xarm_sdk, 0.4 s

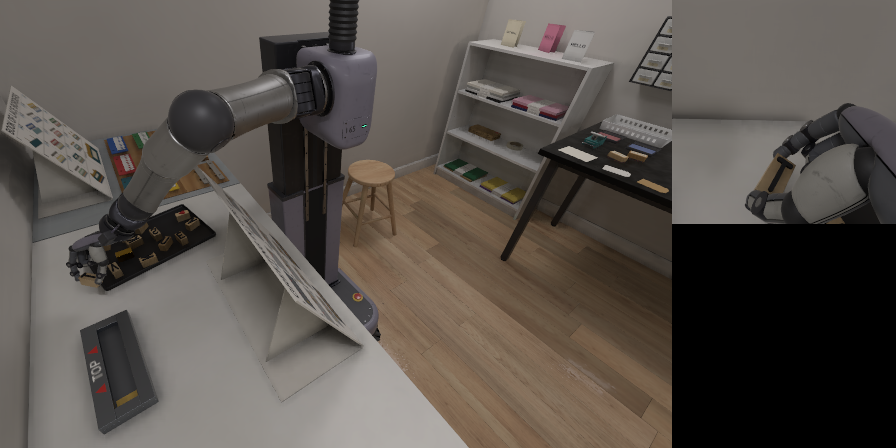R 35 -656 876, 29 -37 -88, -69 -72 7, 19, tips 13 17 104, 13 60 105, 5 38 53, -8 36 47. Base. Camera 705 -529 1416, -60 49 -63, 61 79 4
arm.set_servo_cartesian([34.9, -656.1, 876.4, 175.2, -27.4, -41.5])
arm.set_gripper_position(205)
arm.move_thumb(12.7, 17.0, 104.3)
arm.move_index(13.0, 60.5, 105.3)
arm.move_middle(5.1, 37.6, 53.1)
arm.move_ring(-8.3, 35.8, 46.8)
base.move(0.0, 0.0, 0.0)

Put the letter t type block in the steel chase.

arm.set_servo_cartesian([86.8, -658.8, 874.4, 180.4, -26.0, -22.2])
arm.set_gripper_position(46)
arm.move_thumb(13.7, 30.1, 101.6)
arm.move_index(14.5, 47.1, 102.4)
arm.move_middle(5.2, 37.6, 53.0)
arm.move_ring(-8.2, 35.8, 46.8)
